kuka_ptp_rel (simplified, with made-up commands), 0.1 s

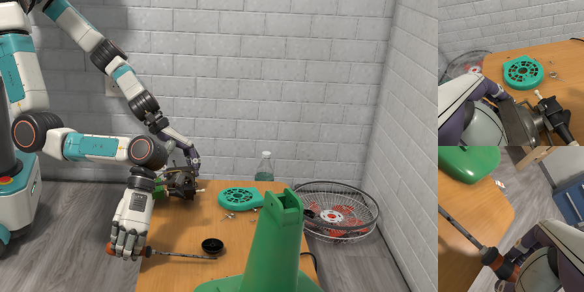R joints 36 22 32 79 -24 -91 57, 442 -619 307, -23 4 -97, -14 -99 -1, 23, tips 15 25 121, 22 62 123, 3 65 123, -13 64 119, -27 59 108. L joints 75 -13 -86 61 12 -53 101, 591 -307 331, -6 -47 -88, -100 -2 7, 72, tips 15 -5 123, 21 -92 122, 4 -92 123, -12 -91 120, -28 -85 106. Torso joints 6. Camera 435 -1469 951, 20 89 -41, 98 -20 4

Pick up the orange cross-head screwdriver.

R: PTP_REL {A1 -0.26, A2 -0.36, A3 0.14, A4 -0.28, A5 -0.32, A6 0.66, A7 0.86}
R: GRIP(8.3)
L: GRIP(57.9)
